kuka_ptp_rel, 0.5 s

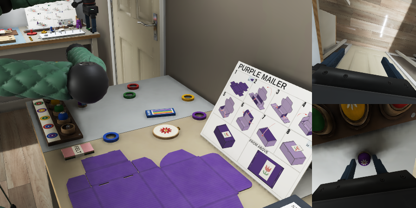R joints 89 38 -98 122 -95 83 -96, 611 -56 30, 0 0 -100, 0 100 0, 49. L joints 100 58 -89 95 95 -99 37, 810 416 232, 0 0 -100, 0 100 0, 110. Torso joints 546. Base. Camera 321 -1417 647, 39 81 -43, 90 -44 -1

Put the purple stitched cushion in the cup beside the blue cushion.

R: PTP_REL {A1 -0.27, A2 -0.06, A3 -0.20, A4 -0.13, A5 -0.34, A6 -0.19, A7 -0.03}
